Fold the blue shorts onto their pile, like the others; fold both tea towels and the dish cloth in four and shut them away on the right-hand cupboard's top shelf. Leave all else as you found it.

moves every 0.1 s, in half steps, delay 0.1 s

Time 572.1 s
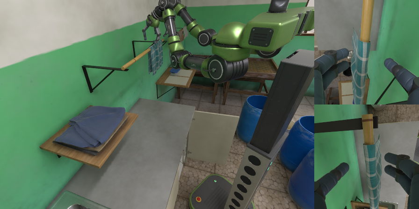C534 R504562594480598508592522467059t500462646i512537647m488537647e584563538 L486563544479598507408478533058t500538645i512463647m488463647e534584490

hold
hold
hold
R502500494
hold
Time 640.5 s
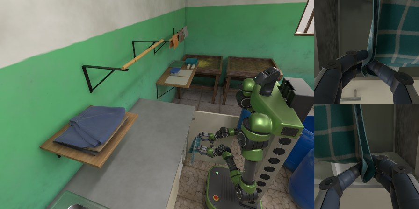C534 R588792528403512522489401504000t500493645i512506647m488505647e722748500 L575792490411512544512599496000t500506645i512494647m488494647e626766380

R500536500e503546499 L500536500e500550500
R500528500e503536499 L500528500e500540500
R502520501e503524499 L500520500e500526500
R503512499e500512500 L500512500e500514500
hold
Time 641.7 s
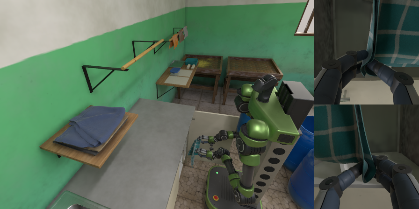C534 R588801528403512522489401504000t500493645i512506647m488505647e723758500 L575801490411512544512599496000t500506645i512494647m488494647e626776380

R481500510 L480500507
R473502515 L472502513
R468502518 L468502516
R466502517 L465502519
R462500520 L462502520500502500500
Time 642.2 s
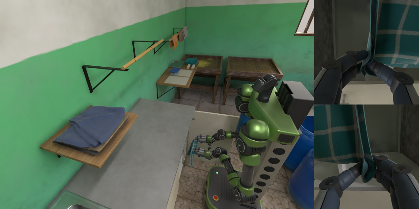C534 R584801531403512522489401504000t500493645i512506647m488505647e718761498 L570801493411512544512599496000t500506645i512494647m488494647e628777382

R462500522 L458502520
R459500523500502500500 L455500522
R455502523 L455500523
R452502525 L452502525
R451502526 L450502524
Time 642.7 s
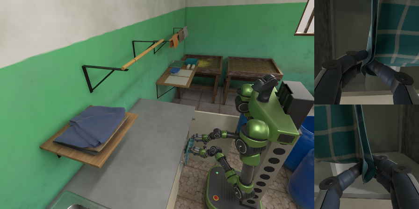C534 R575801536403512523489401504000t500493645i512506647m488505647e709767497 L561801498412512545512599496000t500506645i512494647m488494647e630779389

R450502526 L448502525
R448502525 L448502525
R447502527 L445502526
R445504526 L444504524
R443504526 L441504525
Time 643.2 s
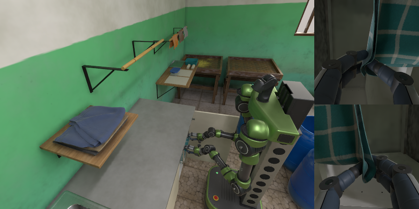C534 R564802541403512523489401504000t500493645i512506647m488505647e697773500 L550802503412512545512599496000t500506645i512494647m488494647e629780398

R441504525499500497500 L441506525499502497500
R441504527 L440506524
R441504527 L440506522
R439506526 L440504524
R440506524 L440506524
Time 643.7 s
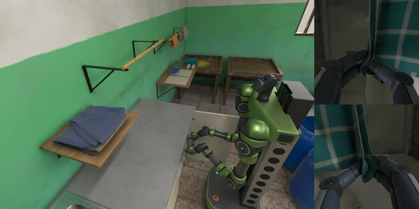C534 R550803547403513523488401505000t500493645i512506647m488505647e683778504 L536803509412513546513599496000t500506645i512494647m488494647e625781408

R440506524499500497500 L438506522499498497500
R440506524 L438506522
R440506524499500497500 L438504522499500497500
R441506525499500497500 L440506522499500497500
R442506523499500497500 L441508520499500497500
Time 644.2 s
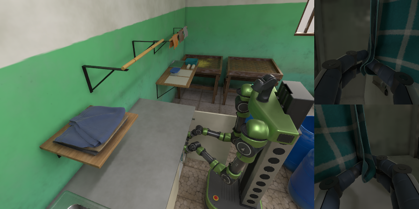C534 R536805553404514522487401505000t500493645i512506647m488505647e669780510 L522805514412515546514599495000t500506645i512494647m488494647e619780418

R442506523500500496500 L443508521499500497500
R443506521 L444508519500500496500
R445506522500500496500 L444506519
R447506521 L444506517498500495500
R447504521500500496500 L446504518
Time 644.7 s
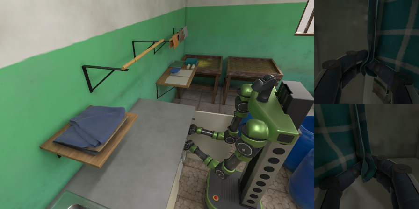C534 R523807558404517522484401506000t500493645i512506647m488505647e656781515 L509807519413517545516599494000t500506645i512494647m488494647e610778427

R450504519498500495500 L449504517498500495500
R452504518 L451506516
R455504517498500495500 L454506515500500496500
R458504516 L456504515
R458504516500500496500 L458502514498500495500
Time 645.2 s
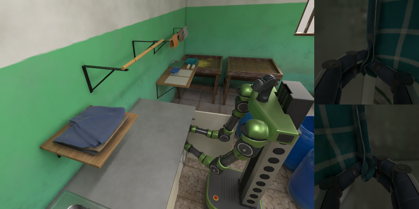C534 R512808562405520522481402507000t500493645i512506647m488505647e644779519 L498809523413520545519598493000t500506645i512494647m488494647e602774434

R462504516 L461504513
R465502514499500497500 L463504512
R468500511499500497500 L468504511499500497500
R473500509499500497500 L473502509499500497500
R483500506499500497500 L483500504
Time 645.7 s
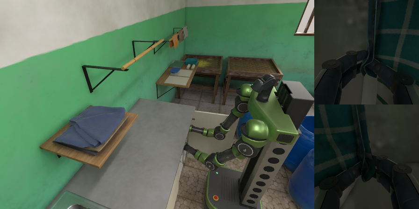C534 R503809565405523522479403508000t500493645i512506647m488505647e634776523 L489810526414523545522597492000t500506645i512494647m488494647e594770440

L493498502499500497500
hold
L501498498
hold
R503498499 L501498496
R508496497501500498500 L506496496
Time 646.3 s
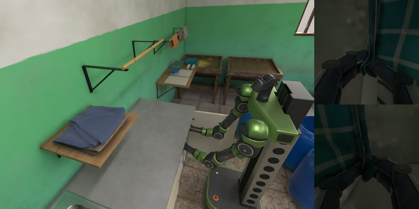C534 R502810566405524522478403509000t500493645i512506647m488505647e631775524 L488810527414524545523597491000t500506645i512494647m488494647e592768442

R515494495499500497500 L513494494499498497500
R520490493500500496500 L518492492
R523490491 L523490490500500496500
R525488490500500496500 L526490488498500495500
R527488491498500495500 L528488489498500495500
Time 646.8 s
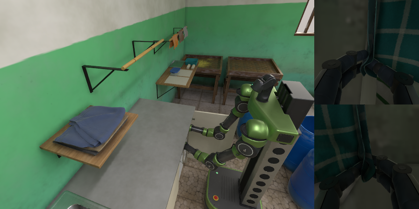C534 R505809564406526522475403509000t500493645i512506647m488505647e633776523 L491809526415526545525596491000t500506645i512494647m488494647e594769441

R530488490498500495500 L530490490498500495500
R532492489497500492500 L533492487498500493500
R535494488497500492500 L533492487498500493500
R535494488497500492500 L534494485497500492500
R537496488497500492500 L535498486497500492500
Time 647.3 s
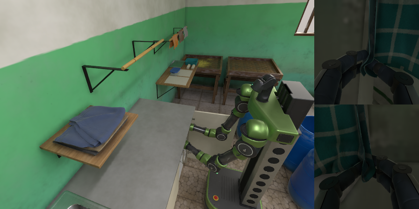C534 R511807562407531521470405511000t500493645i512506647m488505647e638777522 L497807524416531544530595489000t500506645i512494647m488494647e598772438

R537498488497500490500 L535498486497500490500
R537502486497500490500 L538502484497500490500
R537502486497500490500 L535502486495500490500
R537504486497500490500 L535506486495500490500
R537506486496500488500 L535508486495500490500
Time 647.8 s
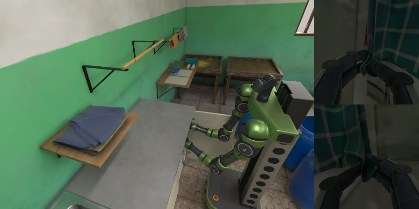C534 R519808559410538520464408514000t500493645i512506647m488505647e643778520 L505807521419539543536592487000t500506645i512494647m488494647e601774435

R535508488496500488500 L535510486495500490500
R535510488495500490500 L534510485495500490500
R532512489495500490500 L531512486495500490500
R532512489495500490500 L530512488496500488500
R530512490497500490500 L528512489498498489500
